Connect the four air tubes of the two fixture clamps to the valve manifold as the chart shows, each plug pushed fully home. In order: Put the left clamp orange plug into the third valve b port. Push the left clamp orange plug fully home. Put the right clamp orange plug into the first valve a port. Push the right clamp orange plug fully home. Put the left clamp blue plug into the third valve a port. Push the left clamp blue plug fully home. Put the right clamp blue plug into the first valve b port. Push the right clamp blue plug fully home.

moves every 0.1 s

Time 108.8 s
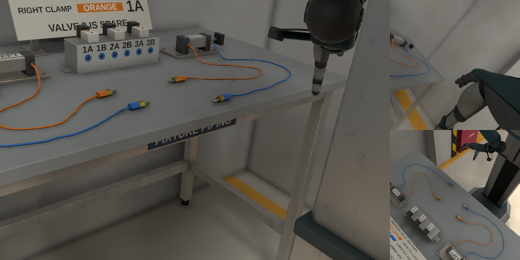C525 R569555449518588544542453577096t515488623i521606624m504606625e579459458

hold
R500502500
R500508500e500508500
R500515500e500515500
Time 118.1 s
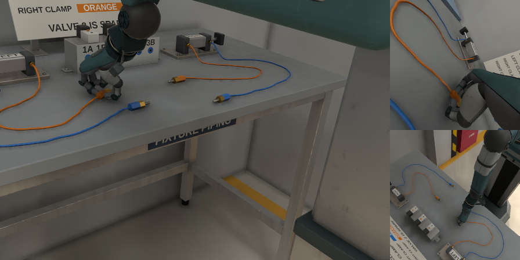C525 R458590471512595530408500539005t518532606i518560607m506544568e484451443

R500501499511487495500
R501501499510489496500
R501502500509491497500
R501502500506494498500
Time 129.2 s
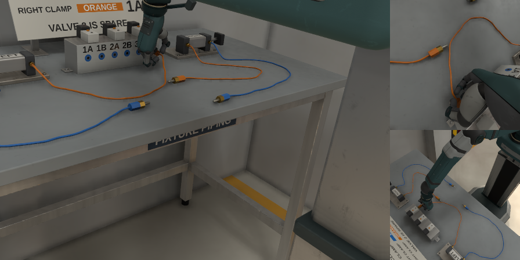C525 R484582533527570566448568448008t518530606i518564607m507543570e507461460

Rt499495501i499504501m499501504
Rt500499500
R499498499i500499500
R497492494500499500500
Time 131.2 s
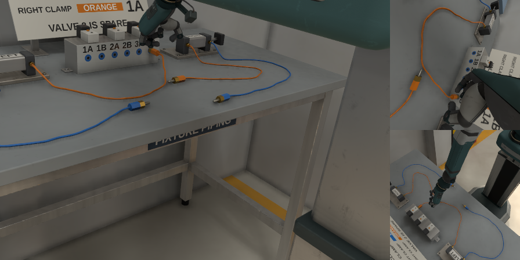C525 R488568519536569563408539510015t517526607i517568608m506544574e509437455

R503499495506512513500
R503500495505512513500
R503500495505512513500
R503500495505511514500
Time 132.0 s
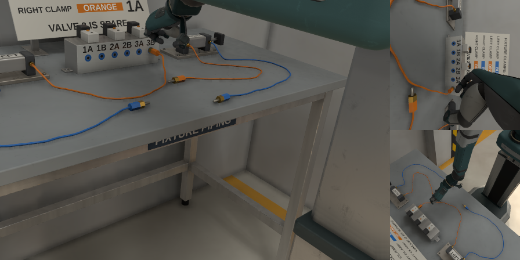C525 R491568514527575561410497544015t517526607i517568608m506544574e511440457

R504500495505509515500
R504501494505509515500
R504501495505509516500
R504501495505508516500
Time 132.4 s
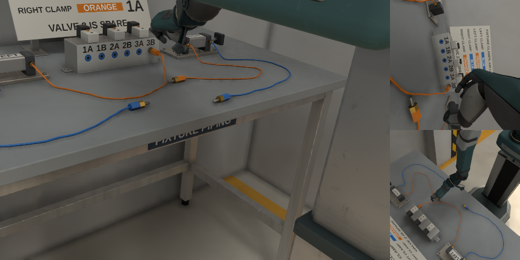C525 R492568512518577562420474555015t517526607i517568608m506544574e511445459

R504501495505508516500
R505502494505507517500
R505501494505507517500
R504501495504506515500
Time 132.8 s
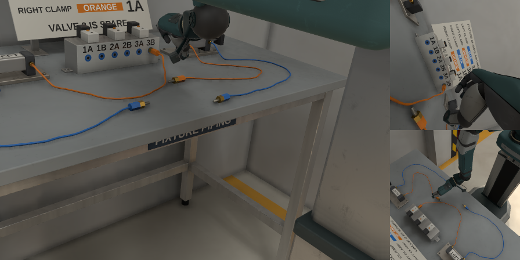C525 R494568510505576565436453561015t517526607i517568608m506544574e512452461

R503501496504504513500
R503501497503503511500
R502501497502503508500
R501501498502501505500
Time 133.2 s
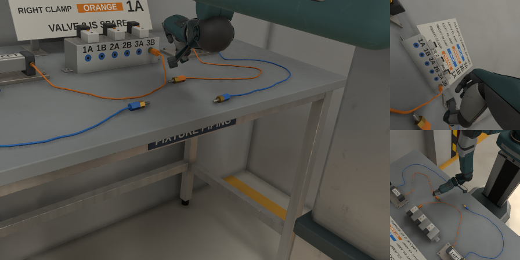C525 R494569509497574567448441562015t517526607i517568608m506544574e513457462

hold
R500500500500500500500
hold
hold
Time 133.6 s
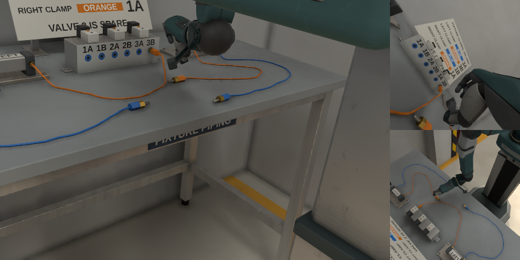C525 R494569508496574568449440562015t517526607i517568608m506544574e513458462

R502503501496500497500
R503507502492500493500
R504510502489499491500
R505512502487499490500
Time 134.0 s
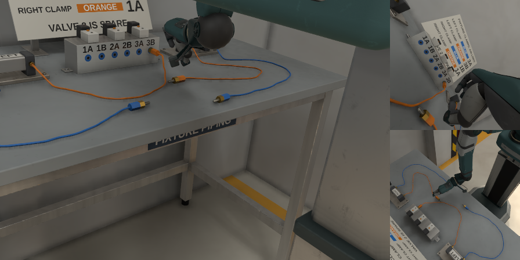C525 R496572509502580561444451566015t517526607i517568608m506544574e513454462

R505512503485499490500
R506513503485498490500
R505512503485498490500
R505513502485497490500
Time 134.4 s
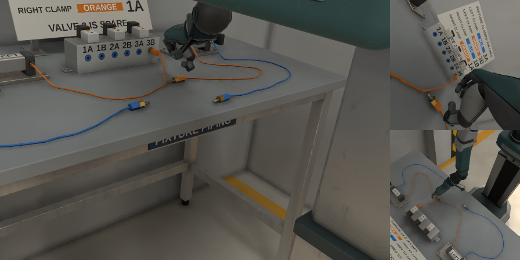C525 R498578509514589544436474573015t517526607i517568608m506544574e515449461

R505512502485497490500
R505513502486497492500
R504517502489498494500
R502521501493498496500
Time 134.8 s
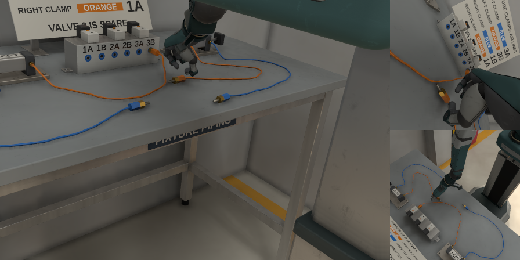C525 R501584510524593527431496573015t517526607i517568608m506544574e516448462

R501519501496499498500
R500513500
R500507500
R500502500
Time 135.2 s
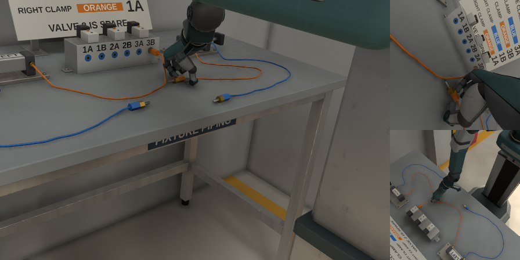C525 R501590510526593525431500572015t517526607i517568607m506544574e516453463

hold
hold
Rt501505500i501496501
hold
Ri500495501
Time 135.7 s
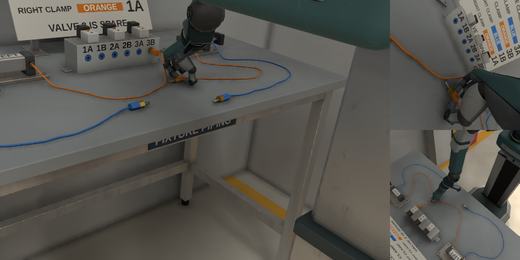C525 R501590510526593525431500572011t518529607i518566608m506544574e516453463

Rt500502500i500495500
Rt500501500i500495500
Rt500497500i501495500
Ri501495501
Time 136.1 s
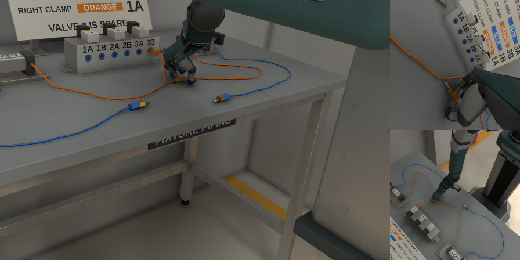C525 R501590510526593525431500572007t518531606i518561607m506544574e516453463

Rt500500499i500499500m500500499
R501502499499502501500t500502499m501500497
R501502499497505503500t500504499i500500499
R501501500496508506500m500500497
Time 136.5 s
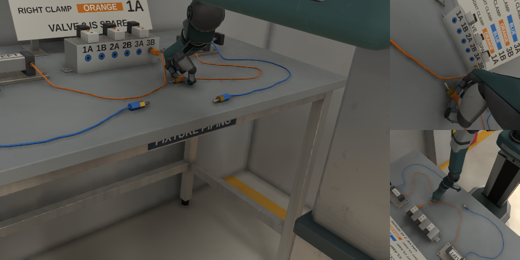C525 R501590510524594522433500574006t518531606i518560607m507544572e516453463

R501500501495511508500m500500497
R501500501494513509500
R502500501494514509500m500500498
R502500500495515510500
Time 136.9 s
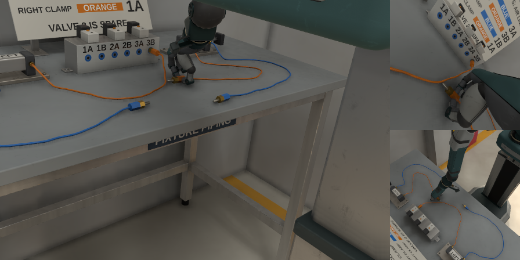C525 R501590510516598510447500585005t518532606i518560607m506544569e517452463

R501500500496515510500
R500501500496514510500
R500500500496514510500
R501500500497515510500
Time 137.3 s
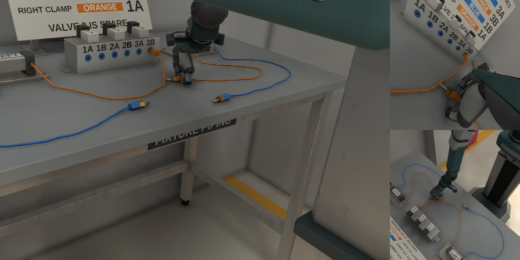C525 R501591509503600501467500594005t518532606i518560607m506544568e518452463

R501500500498515510500
R501501500498515510500
R500501500499514511500
R500501499500514511500
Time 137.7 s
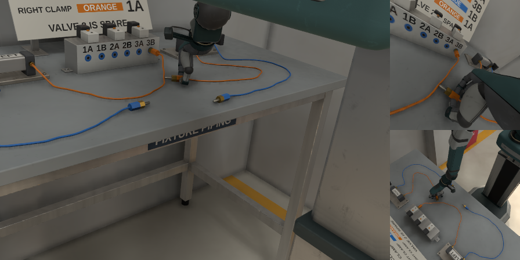C525 R500591509488599499488500599005t518532606i518560607m506544568e519453464

R501501499500514511500
R501500499500514511500
R501500500501514512500
R500501500502514512500
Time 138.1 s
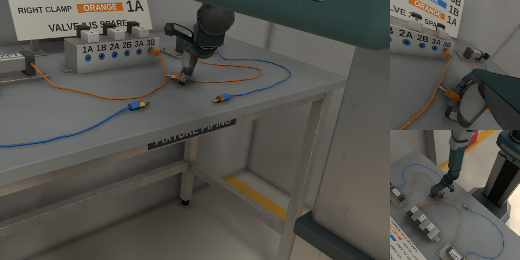C525 R500590509471596503509500600005t518532606i518560607m506544568e520454464

R500501499503513512500
R500501499504512512500
R500501499504512512500
R500501500504511512500
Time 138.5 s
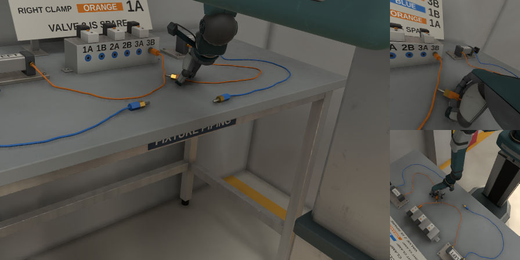C525 R499590509456589513527500596005t518532606i518560607m506544568e520458465

R500501500504509511500
R501501500503506508500
hold
R500500500
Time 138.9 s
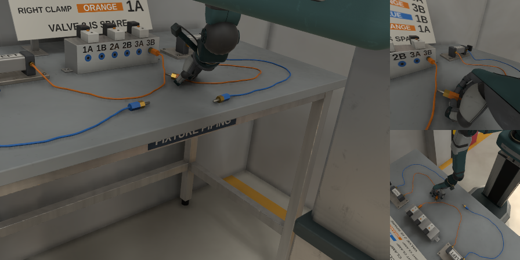C525 R499590509448583521537500593005t518532606i518560607m506544568e520461465

R500500500500500500500
hold
Rt500502499i501495498
Rt500504498i501493497m500501498
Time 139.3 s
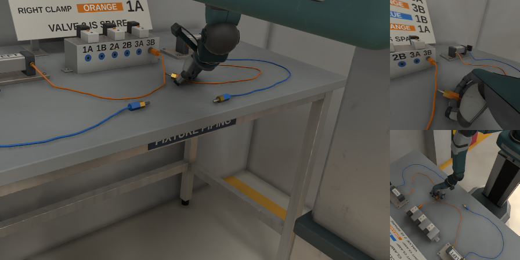C525 R499590509448583521537500593005t518532606i518560607m506544568e520461465

R500497500t500505498i501493497m500500497
R500490500t500505498i501493497
R497481499499501501500m500500497
R492473499497501503500
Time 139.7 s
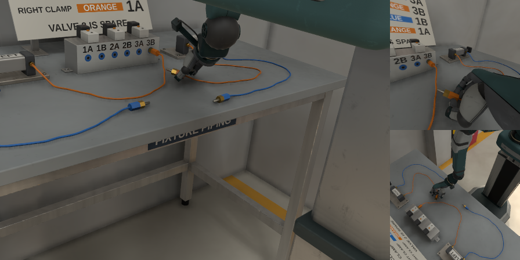C525 R499586509447583520537501593004t518532606i518559607m506544565e520457465

R484472498494503505500m500501498
R475477496490505508500
R469482495487506509500
R466485494486507509500
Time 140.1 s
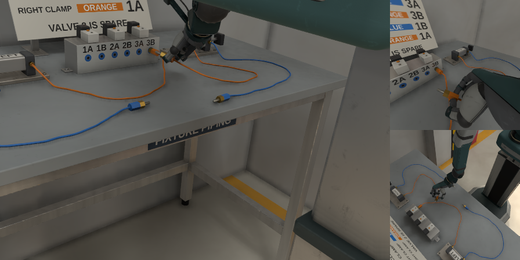C525 R489576507441579513542517589004t518532607i519559607m506545563e515445460

R466487493486507509500t500506496i501493497m500500499
R466489493486508508500
R466493493486508507500t501508496i502492497
R466499492485509506500t501506497i501493498
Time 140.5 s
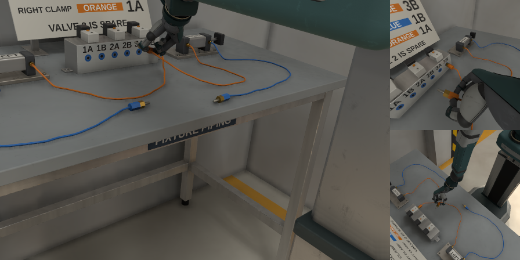C525 R475572503433574505549539578004t517533606i519559607m506545563e508438455

R466503490485509505500t501507496i501492497
R466505490486510504500t501509495i501491495
R467506489486510503500t501511494i502489494
R467506489486511502500t501512493i502488494
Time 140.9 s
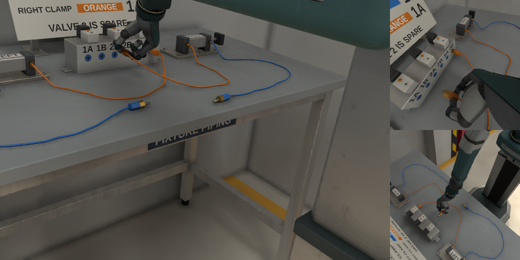C525 R461574498430571499557557560004t517533607i519558606m506545562e500439451

R468508492488510501500t502514492i503488494
R472513497491508500500
R480517501494505499500
R488517504t503514492i495489494
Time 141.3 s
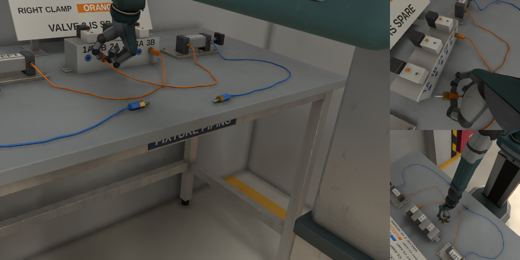C525 R450579496430571498563564544001t516534606i527556606m506545562e494445449

R495512505t504513494i494490496
Rt504509496i494493497
R500501501t504506497i496494497
hold
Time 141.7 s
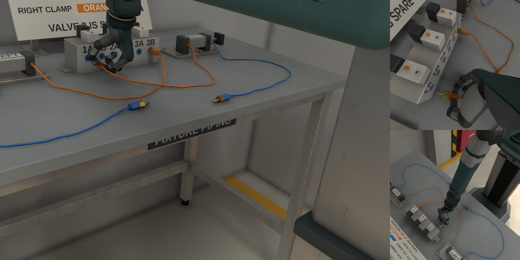C525 R448582497430571497563564543003t517534607i520558608m506545562e493449450

R500500500500500500500i499493497
hold
hold
R499499501500498499500
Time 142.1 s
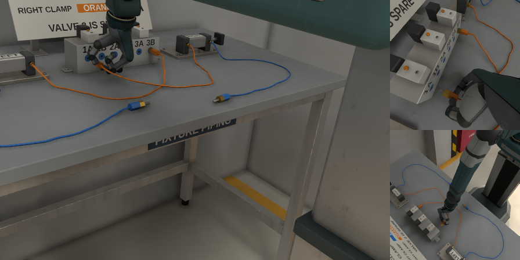C525 R448582497430571497563564543004t518533607i518558607m506545562e493449450

R498499503500496498500
R498500504499495498500
R498500504499495498500
R497500504
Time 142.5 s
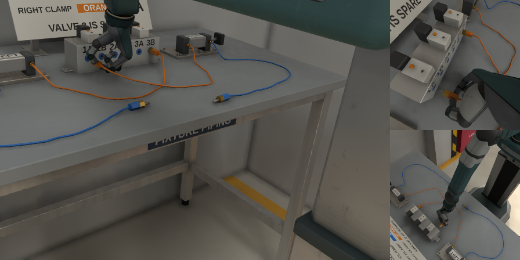C525 R447582498432573492562562547004t518533607i518558607m506545562e493450450

R496499505
R496500505500500500500
R497500505
R497500505
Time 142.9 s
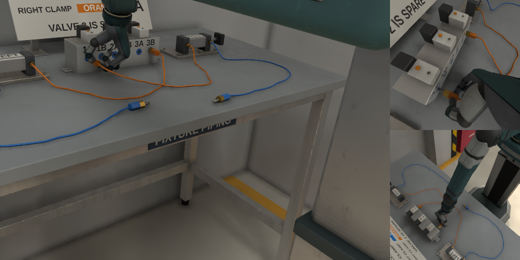C525 R446582500433573492562562547004t518533607i518558607m506545562e492451450

R496500505
R495500505
R495499506t502509495
Rt502510494i502491496
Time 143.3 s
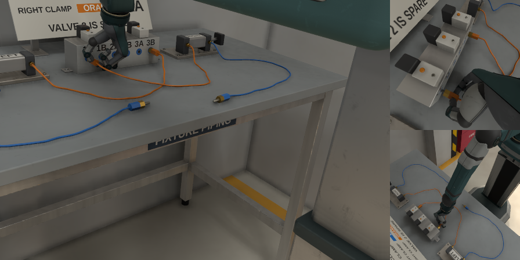C525 R444582502433573492562562547004t518533607i518558607m506545562e492453450

Rt502512493i502490495
Rt502513492i502488494
Rt502514492i502487493
Rt502511494i502490495
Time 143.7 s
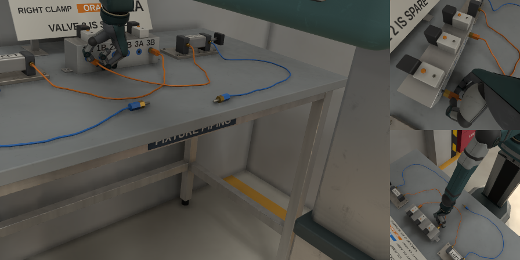C525 R444582502433573492562562547003t518534606i518558607m506545562e492453450

Rt501504499i501496499
Rt500499500i499501500
Rt500496501i499503500
Rt500495501i499504500
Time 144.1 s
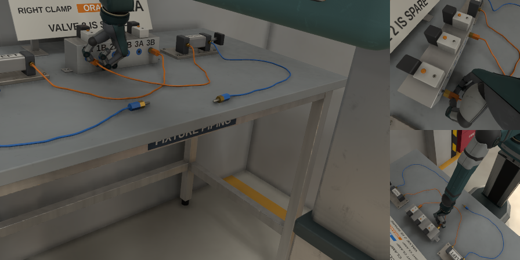C525 R444582502433573492562562547006t518532607i519560608m506545562e492453450

R499500501
Rt500499499
Ri500502500m500499504
Rm500499506
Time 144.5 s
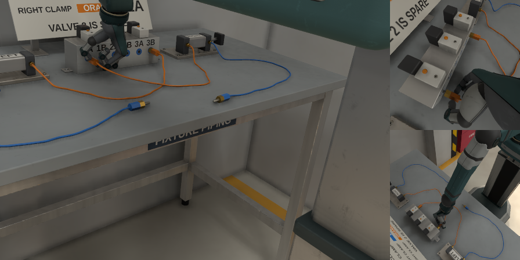C525 R444582502433573492562562547010t518529607i518563608m506544563e492453450

R503500496m500501507
R506500492m500500506
R507500491m500500506
R506500492
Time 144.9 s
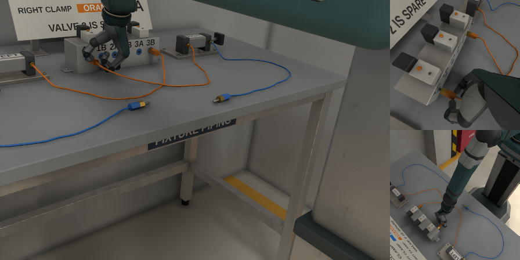C525 R446582500433573492562562548010t518529606i518564608m506544571e492451450

R504500495
Rm500500501
hold
hold
Rt500505500i500495500
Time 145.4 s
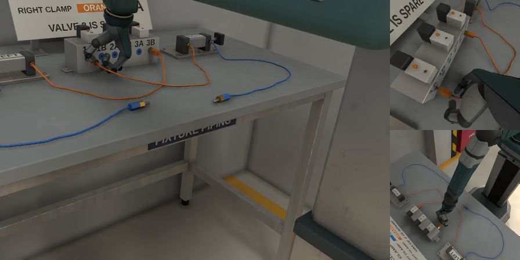C525 R447582499433573492562562547010t518529606i518564608m506544574e493450450

hold
hold
Ri501495500
Rt500502500i501495500
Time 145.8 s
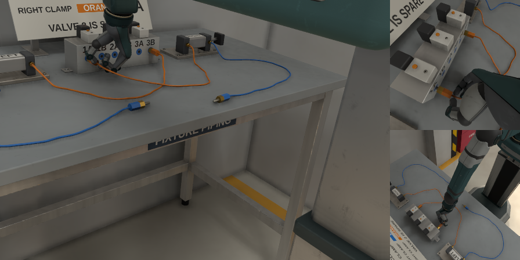C525 R447582499433573492562562547002t518534606i518558608m506544574e493450450

Rt500498500i501495500
Rt500496500i500495500
Ri500495500
Ri501495499
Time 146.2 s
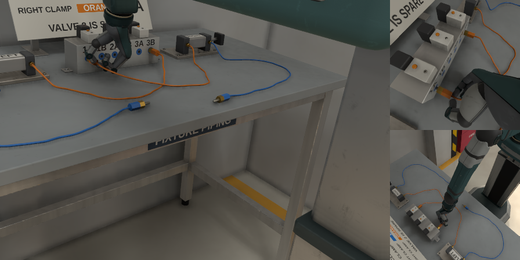C525 R447582499433573492562562547002t518531606i519553608m506544574e493450450

Ri501495499
R500500500i500499499
Rt500505499i500496498m500500499
Rt500504500i500497499m500500501
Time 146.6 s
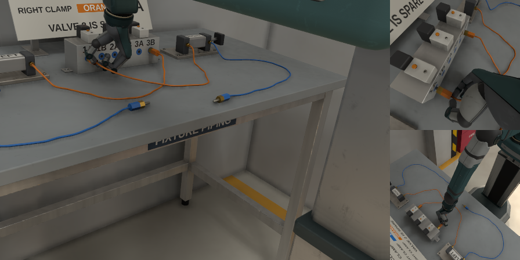C525 R447582499433573492562562547000t518533606i519550608m506544574e493450450

Rt500505500
Rt500504500m500500501
Rt500505500i500499499
Rt500505500
Rt500505500
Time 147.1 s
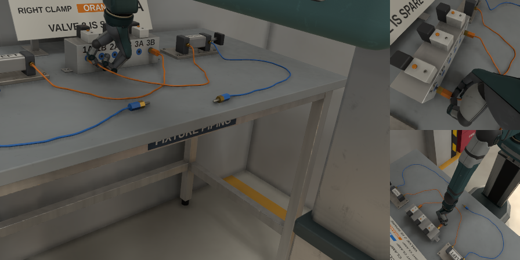C525 R447582499433573492562562547000t517537607i519551609m507544575e493450450

Rt501503498i501496497
Rt501508495i502491494m500500497
Rt502514491i503486490
Rt502515491i503485489m500500497
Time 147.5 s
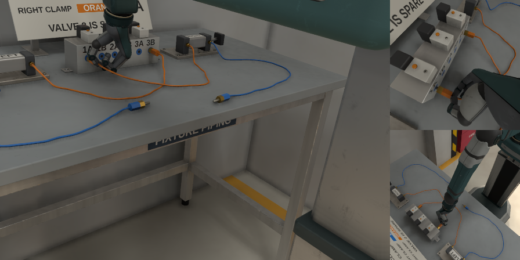C525 R447582499433573492562562548000t518539606i520550607m507544572e493450450

R499500501m500500497
R497500504t502514492m500500497
R494500507m500500497
R493499509m500500497
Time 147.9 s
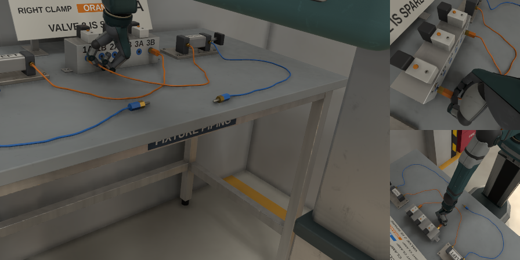C525 R446582499433574491562562547000t518539605i520549607m507544569e492451450

R491499511m500500497
R490498513m500500497
R491499512m500500497
Ri503487491m500500497
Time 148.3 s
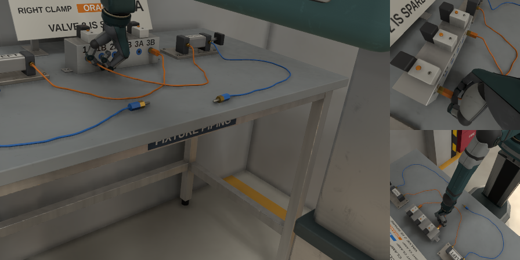C525 R446582500433574491563562547000t518539605i520549606m507544565e492453450

hold
Rm500501498
hold
hold
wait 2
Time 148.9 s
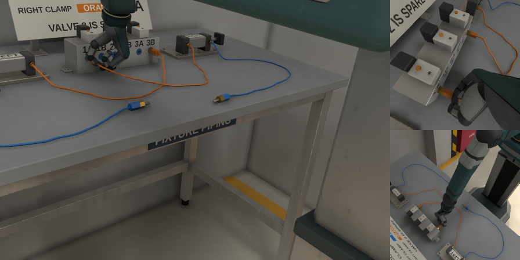C525 R446583500433574492562562547000t517539605i520549606m507545563e492453450

R494498508
R497498504
R500498500
R502498497
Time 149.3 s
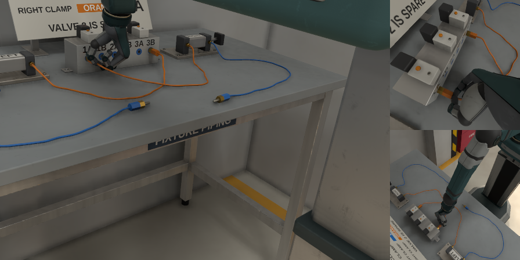C525 R446582500432573492562562547000t517539605i520549606m507545563e492451450

R502499497
R501500498t502512493i502488492
Rt503513492i503487491
Rt503514492
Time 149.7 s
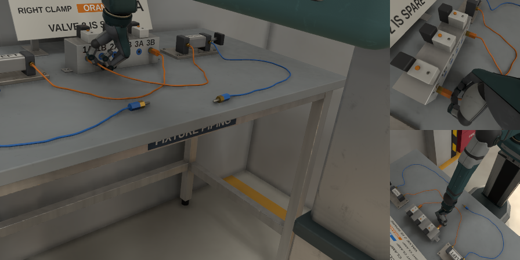C525 R446582500433573492562562547000t517539606i520549607m507545563e492451450

hold
Rt502508495i502494495m500500502
Rt501497499i499508499m500499504
Rt500490501i498517501m499499509
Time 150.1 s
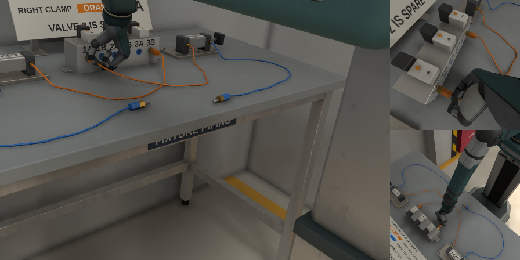C525 R446582500433573492562562548000t518538605i519553606m507544565e492451450

Rt500486502i497519501m500499506
Rt499486503i498515501
Rt500494500i500505500m500500502
Rt500499499m500500504
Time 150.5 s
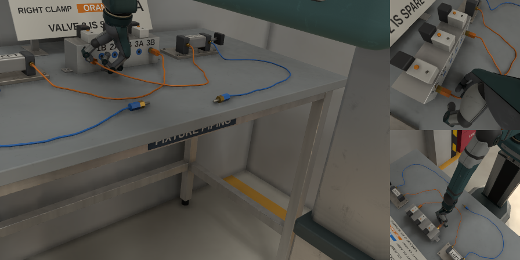C525 R446582499433573492562562547017t517525607i517569607m507544571e493451450

R501499500i500498500
R506492500500501500500
R513484500500502500500
R519474494501500500500
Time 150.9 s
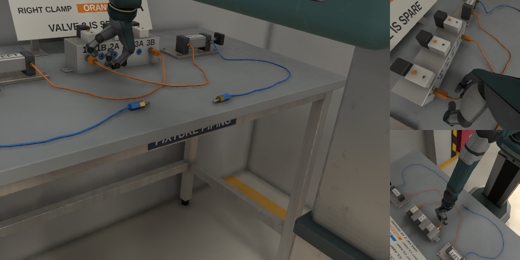C525 R450578499432573493563562547015t517526606i517568607m507544574e494447450

R521469487503497500500
R517477485507492500500
R512489486510487500500
R509497488512484500500
